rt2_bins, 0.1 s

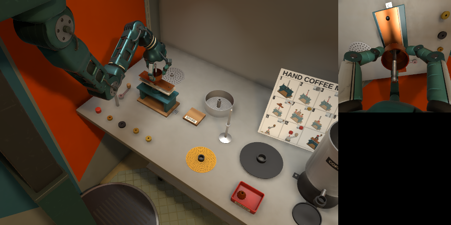R 508 90 945, 1 0 -100, -80 60 0, 52, tips 0 -32 152, 30 17 152, -30 18 152. Base. Camera -157 -611 1774, 48 45 -75, 67 -74 -2

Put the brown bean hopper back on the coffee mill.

0 128 128 126 128 128 128 191 128 128 128 128 128 128 128 128 128 128 128 128
